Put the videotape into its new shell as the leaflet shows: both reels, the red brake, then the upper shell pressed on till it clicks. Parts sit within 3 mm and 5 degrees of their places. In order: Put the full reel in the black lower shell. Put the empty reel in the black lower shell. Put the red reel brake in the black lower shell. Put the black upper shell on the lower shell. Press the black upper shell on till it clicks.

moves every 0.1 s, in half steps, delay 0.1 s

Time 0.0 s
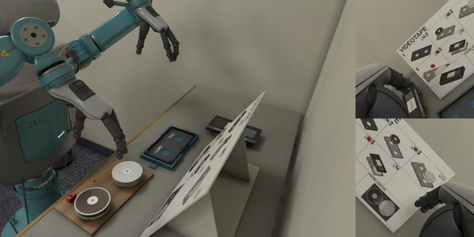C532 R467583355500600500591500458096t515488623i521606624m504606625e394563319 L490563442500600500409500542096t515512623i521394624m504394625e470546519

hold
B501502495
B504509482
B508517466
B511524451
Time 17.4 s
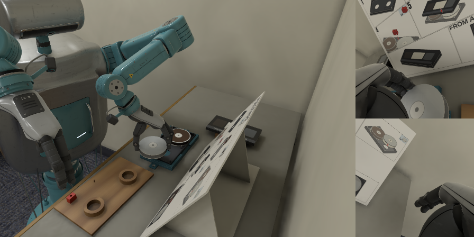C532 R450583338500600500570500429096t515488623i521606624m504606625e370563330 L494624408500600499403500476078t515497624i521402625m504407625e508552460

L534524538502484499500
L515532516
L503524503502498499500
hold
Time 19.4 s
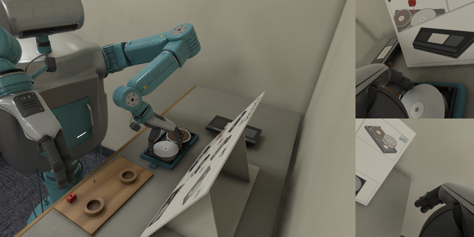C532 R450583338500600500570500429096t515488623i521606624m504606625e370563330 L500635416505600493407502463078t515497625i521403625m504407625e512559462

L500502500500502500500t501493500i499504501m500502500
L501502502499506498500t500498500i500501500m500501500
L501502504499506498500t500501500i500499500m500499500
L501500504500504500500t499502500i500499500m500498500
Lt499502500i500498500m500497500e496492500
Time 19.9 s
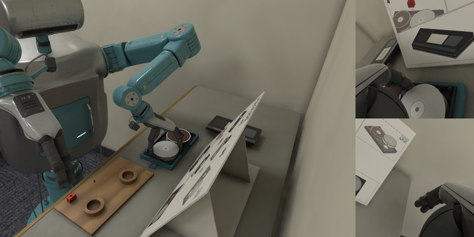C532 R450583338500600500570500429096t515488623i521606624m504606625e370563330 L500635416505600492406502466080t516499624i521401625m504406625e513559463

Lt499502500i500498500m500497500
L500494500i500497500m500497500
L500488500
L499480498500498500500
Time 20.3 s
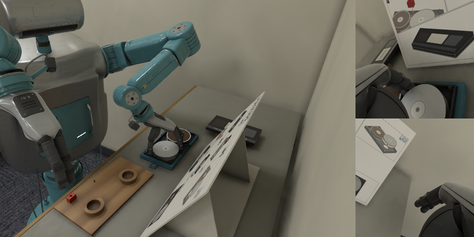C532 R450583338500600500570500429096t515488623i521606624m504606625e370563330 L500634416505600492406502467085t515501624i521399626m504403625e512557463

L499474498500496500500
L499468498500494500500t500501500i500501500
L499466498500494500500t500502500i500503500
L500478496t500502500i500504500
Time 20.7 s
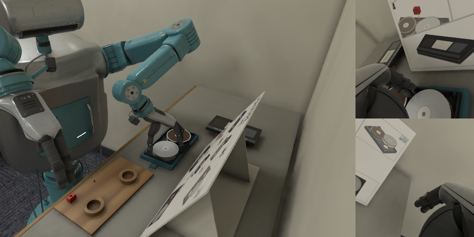C532 R450583338500600500570500429096t515488623i521606624m504606625e370563330 L500628416505600492407502464087t515502624i521399625m504402625e511554465

L499492498
Lt500501500
hold
hold
Lt500501500i499499500m500506500
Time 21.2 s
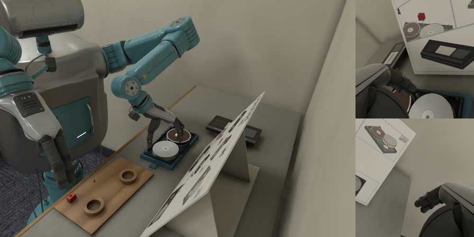C532 R450583338500600500570500429096t515488623i521606624m504606625e370563330 L500626415505600493407502463087t515504624i521402625m504402625e511553465

Lt500503500i498496500m500525493
Lt500506499i496494499m501547473
Lt500506499i495494498m502546457
Lm501527462
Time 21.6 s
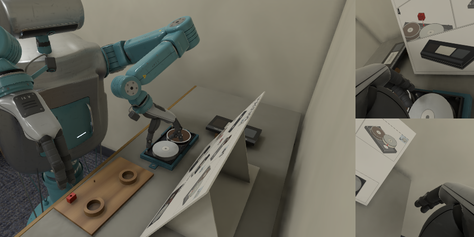C532 R450583338500600500570500429096t515488623i521606624m504606625e370563330 L500627415505600493407502463073t515510624i517396625m505447600e511553465

Lt500503499i498498499m501509475
hold
Lm500501495
hold
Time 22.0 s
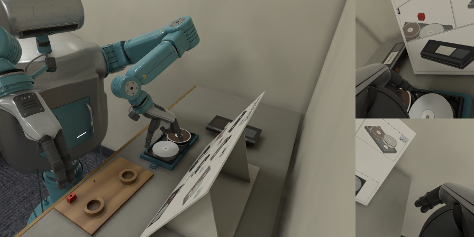C532 R450583338500600500570500429096t515488623i521606624m504606625e370563330 L500627415505600493407502463071t515512623i515396624m506456576e511553465

L500496500t501491502i500505501
L500484500t500485502i500510501
L493472494500502500500t500483502i500512501
L471472475502512499500t500488500
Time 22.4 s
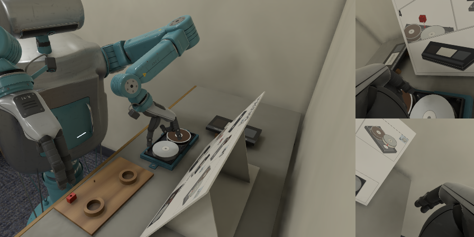C532 R450583338500600500570500429096t515488623i521606624m504606625e370563330 L499623415505600492407502463053t515500625i515407626m506457575e510552465

L448480454504522500500t500490500i500508499e462466452
L434490440504530500500t500489500i500510500e448462437
L425496434504532500500t500488500i500510500e448476432
L423500433503532501500t500490500i500511500
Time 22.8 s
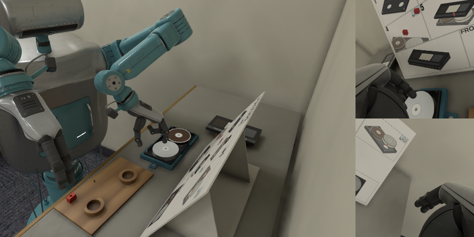C532 R450583338500600500570500429096t515488623i521606624m504606625e370563330 L486621403504600495402503483034t515486625i515418626m506457575e501546453

L422502431503534501500t500491500i500511500
L422500431503534501500t500491500i500512500
L423500433503534501500t500492500i500506500
L423500433503534501500t500496500i500506500
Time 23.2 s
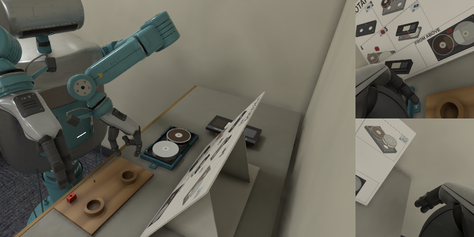C532 R450583338500600500570500429096t515488623i521606624m504606625e370563330 L469621389503600497400503507017t515476625i515430626m506457575e491547439

L423500433503534501500t500497499i500506499e462532446
L423500433503532501500t501489497i501514497m500500497e472556444
L425500434501532502500t500499500i500501500m500499500e473562446
L428502436501532502500e462544457
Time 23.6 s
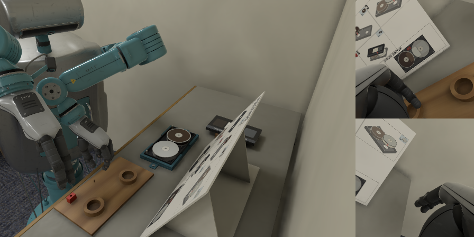C532 R450583338500600500570500429096t515488623i521606624m504606625e370563330 L453621374501600499405502531005t516468623i516440624m506457573e483557427

L433502442501528502500m500500501e454524464
L446506454501520502500e463526471
L464508469501510502500e474532476
L485506484498504501500e489522487
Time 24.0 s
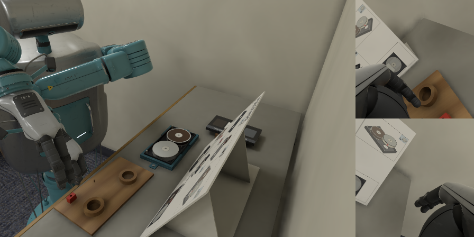C532 R450583338500600500570500429096t515488623i521606624m504606625e370563330 L441622364500600501411500545012t515473625i516434626m506456574e475563420

L496502495
hold
hold
L500514500
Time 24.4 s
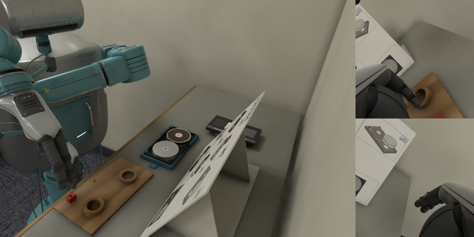C532 R450583338500600500570500429096t515488623i521606624m504606625e370563330 L441622364500600500411500546012t515473625i516434626m506456574e475564420

L500530500
L500542500e503534492
L500544500e508546493
L500542500e506542493
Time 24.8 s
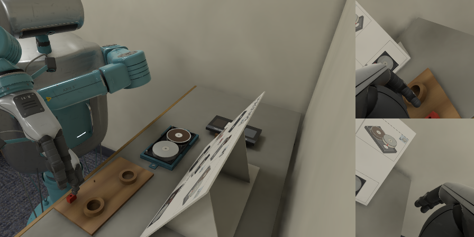C532 R450583338500600500570500429096t515488623i521606624m504606625e370563330 L441630364500600500411500546012t515473625i516434626m506456574e476571419

L500534500e505536496
L498520501
hold
hold
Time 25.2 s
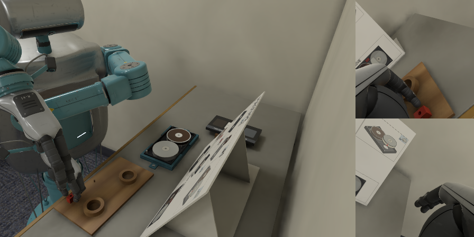C532 R450583338500600500570500429096t515488623i521606624m504606625e370563330 L440634364500600500411500546012t515473625i516434626m506456574e476576418

hold
Lt500494500i500505500
hold
Lt500494500i500506500
Lt500495500i500506500
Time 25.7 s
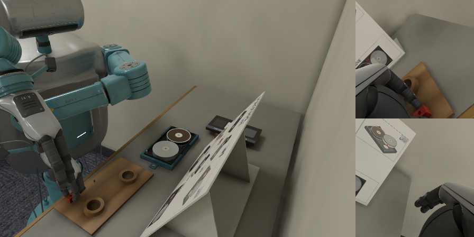C532 R450583338500600500570500429096t515488623i521606624m504606625e370563330 L440634364500600500411500546005t515467625i516439626m506457574e476575418

Lt500495500i500506500
Lt500499499i500502499
Lt500496498i501505498
Lt501492497i502509497m500500497
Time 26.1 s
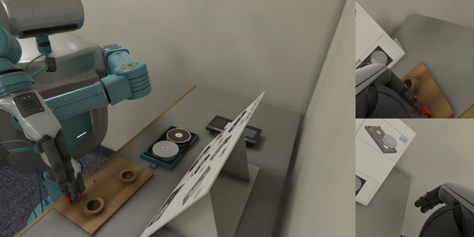C532 R450583338500600500570500429096t515488623i521606624m504606625e370563330 L441634364500600500411500546002t515466624i516441626m506457574e476575418

hold
Lm500500497
Lm500500497
Lm500500497
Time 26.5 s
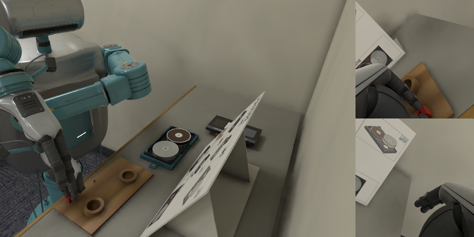C532 R450583338500600500570500429096t515488623i521606624m504606625e370563330 L441634364500600500411500546001t515466624i517442626m506456570e476575418

Lt501491498m500500497
L500496500
L502490499m500500497
L503478501
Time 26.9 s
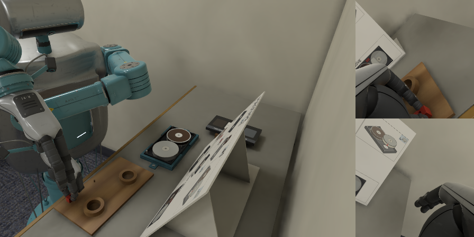C532 R450583338500600500570500429096t515488623i521606624m504606625e370563330 L441634364500600500411500546001t515465624i517442626m506456567e476575418

L503462501
L518458514t501492497m500500497
L547468538
L570482554
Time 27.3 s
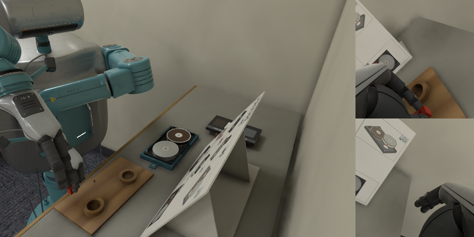C532 R450583338500600500570500429096t515488623i521606624m504606625e370563330 L445626367500600499411501546001t515465624i517442626m506456564e482571422

L582492563t501492498m500499499e581472561
L585498566e576462569
L585500566e571474573
L585500564e571490580
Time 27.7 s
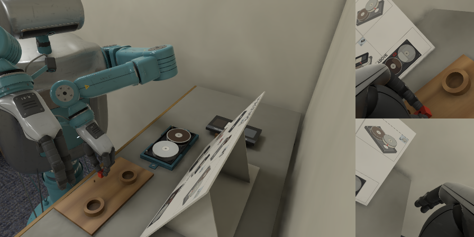C532 R450583338500600500570500429096t515488623i521606624m504606625e370563330 L463625381500600499411501546002t515465624i517442626m506455563e499566436

L585500564e567500584
L583500566e564500593
L585500566e555500599
L585500566
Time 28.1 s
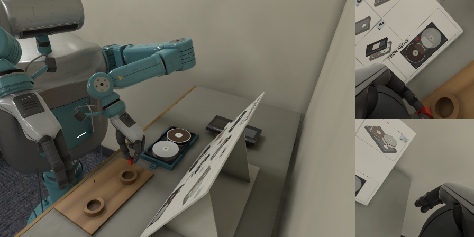C532 R450583338500600500570500429096t515488623i521606624m504606625e370563330 L481625395500600499411501546002t515465624i517442626m506455563e512566456

L583500566
L583500565
L585500564502500499500
L583502565
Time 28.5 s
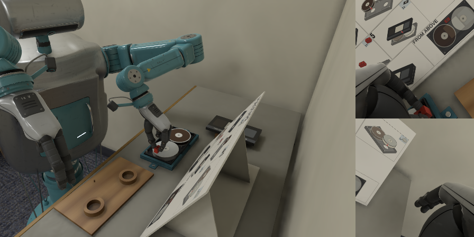C532 R450583338500600500570500429096t515488623i521606624m504606625e370563330 L499625410500600500411500546002t515465624i517442626m506455563e520569481

L579502562
L567508551
L545518534
L522518517t502492498
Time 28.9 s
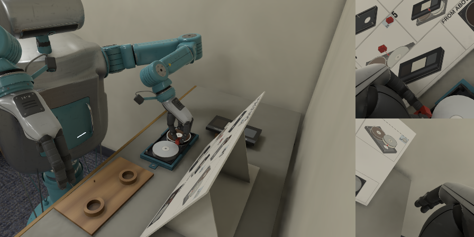C532 R450583339500600500570500429096t515488623i521606624m504606625e370563330 L513627420500600500411500546002t515465624i517442626m506455563e520574500

L508508505
hold
L500500500
hold
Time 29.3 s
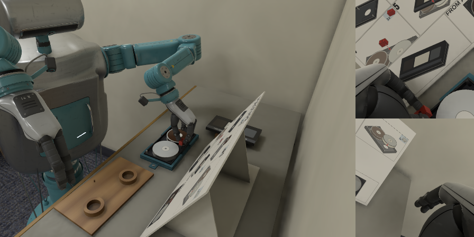C532 R450583338500600500570500429096t515488623i521606624m504606625e370563330 L514628421500600500411500546002t516465624i517442626m506455563e519575501

L498504501501500497500
L498508501502496493500
L498510501502494493500
L498510501
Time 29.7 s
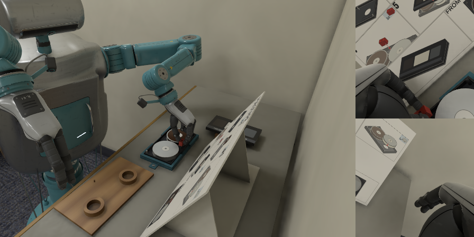C532 R450583338500600500570500429096t515488623i521606624m504606625e370563330 L514629421504600501410503544002t516465624i517442626m506455563e520575499

L498510501
L500510500
L500510500
L500510500
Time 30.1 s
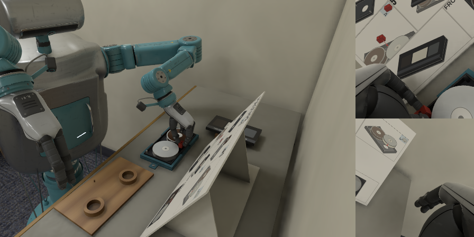C532 R450583338500600500570500429096t515488623i521606624m504606625e370563330 L514632422504600501410503543002t516465624i517442626m506455563e520576498

L500510500
hold
hold
hold
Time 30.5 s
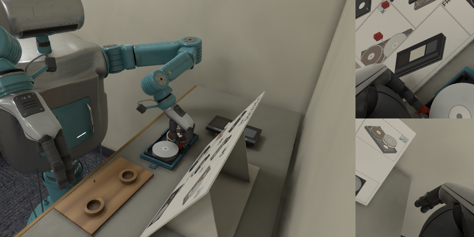C532 R450583338500600500570500429096t515488623i521606624m504606625e370563330 L514633422504600501410503544002t516465624i517442626m506455563e520577498

Lt501496499i500504499
L500498500t501500500i500501500
Lt500501500i500499500
Lt500502500i500499500
Lt500502500i500498500
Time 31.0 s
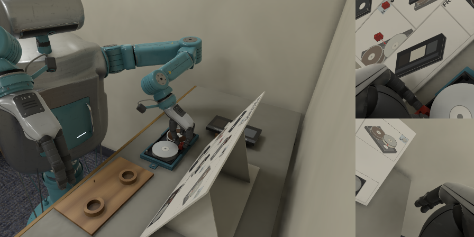C532 R450583338500600500570500429096t515488623i521606624m504606625e370563330 L514633422504600501410503544004t516467625i516441626m506455563e520577498

Lt500503500i500497500
Lt500505500i500496500
Lt500505500
Lt500504500
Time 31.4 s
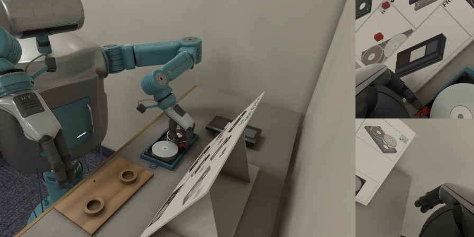C532 R450583338500600500570500429096t515488623i521606624m504606625e370563330 L514633422504600501410503544009t516470624i516437626m506455563e520577498

Lt500503500
L500498500
L500496500
L500486500
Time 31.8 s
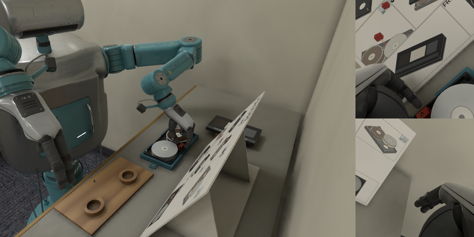C532 R450583338500600500570500429096t515488623i521606624m504606625e370563330 L514632422504600501410503544012t516473624i516436626m506455563e520577498

L500472500t501500500
L500458500t500498500m500501503
L500450500t500497500i499500499m500502504e496470506
L500458500m500501507e497478503
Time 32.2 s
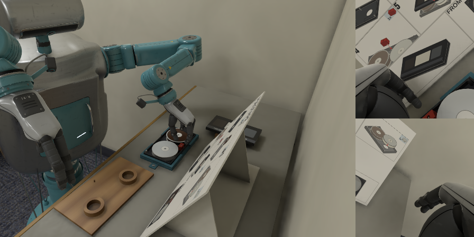C532 R450583338500600500570500429096t515488623i521606624m504606625e370563330 L514626422504600501410503544011t516472624i516436626m506456564e519573499

L500480500m500500504e497490499
L500496500t499499500m500500503
Lm500500502
Lm500500502
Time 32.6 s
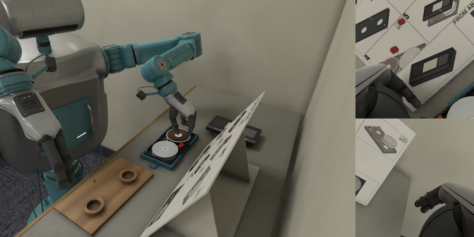C532 R450583339500600500570500429096t515488623i521606624m504606625e370563330 L514621422504600501410503543009t515470624i515436625m506457569e519572499

Lm500500502
Lm500499503
Lt500508502i499490501m500499506
Lt499529501i499467498m498487526
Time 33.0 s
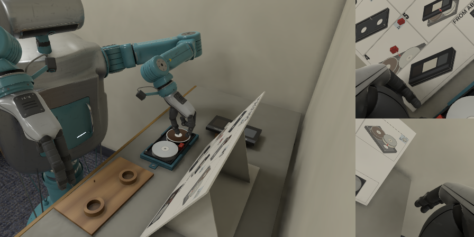C532 R450583338500600500570500429096t515488623i521606624m504606625e370563330 L514621422504600501410503544009t515470624i515436625m506457572e519572499

Lt500551492i500448489m497454541
Lt499554484i503451485m497424532
Lt498540482i507466484m500426511
Lt499520487i506482489m501454494
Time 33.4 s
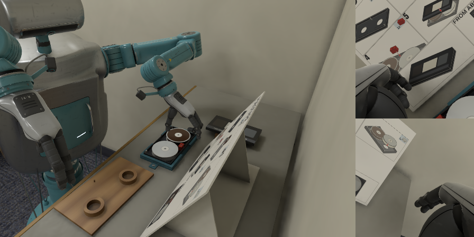C532 R450583338500600500570500429096t515488623i521606624m504606625e370563330 L514622422504600501410503544096t514523617i516382615m503401617e519572499

Lt501507493m501481493
Lt502503497
L501500502500502500500t501497503i500503503m500502503
L508500510500514500500t501491508i500509508m500509508
